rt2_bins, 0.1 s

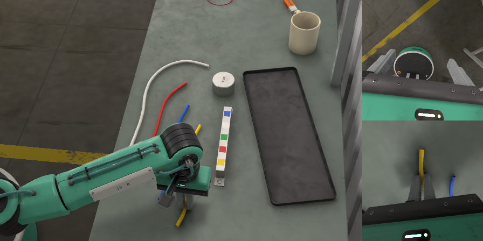R 507 -767 13, 0 0 -100, -67 74 0, 7. L 633 -16 188, 0 0 -100, 0 -100 0, 110. Camera 121 -1349 1107, 36 54 -76, 80 -60 -4

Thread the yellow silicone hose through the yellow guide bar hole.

0 128 128 128 128 128 128 255 128 128 128 128 128 128 0
